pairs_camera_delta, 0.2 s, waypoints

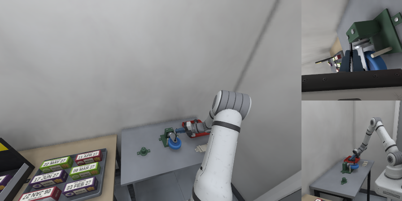R 208 241 791, -82 29 49, 48 82 33, 5. Camera 744, 0 -86 -52

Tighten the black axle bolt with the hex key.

position x=+10 y=+3 z=-6 rotation rx=-0.5 ry=+4.3 rz=+2.6 grip=-5
